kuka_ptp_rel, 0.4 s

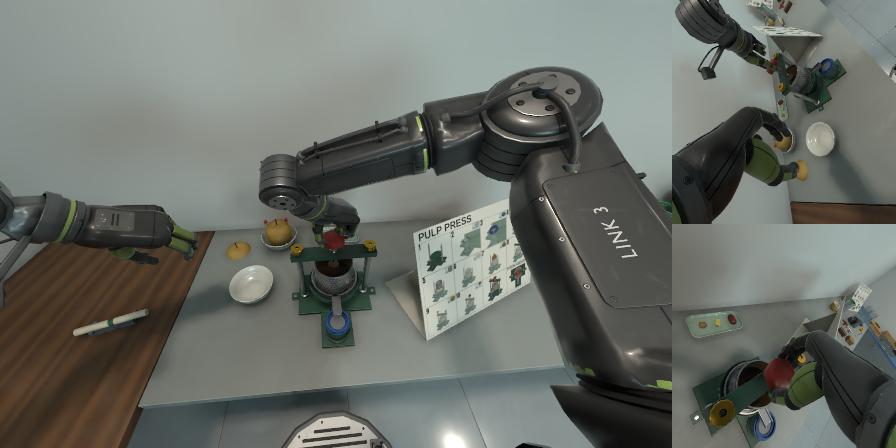R joints 115 5 -111 95 91 -99 142, 462 -29 250, 1 0 -100, 54 -84 0, 44, tips 15 16 125, 24 75 126, 6 75 126, -10 43 56, -22 42 51. L joints 102 85 -86 123 108 -62 -44, 399 285 292, 33 9 -94, -26 97 0, 42, tips 16 -18 124, 24 -75 125, 7 -75 125, -10 -40 66, -22 -39 60. Torso joints 450. Base. Camera 105 -3 624, 73 -6 -68, -8 -100 0

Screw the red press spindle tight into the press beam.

R: PTP_REL {A1 -5.87, A2 -6.57, A3 0.54, A4 -23.03, A5 17.71, A6 -13.33, A7 27.49}
R: GRIP(29.4)
R: SET_thumb({thumb_x 0.3, thumb_y -2.8, thumb_z 1.0})
R: SET_index({index_x 0.2, index_y 1.8, index_z 0.4})
R: SET_middle({middle_x 0.3, middle_y 2.7, middle_z 1.1})
L: PTP_REL {A1 0.01, A2 0.09, A3 0.01, A4 0.15, A5 -0.04, A6 0.03, A7 0.06}
L: GRIP(42.3)
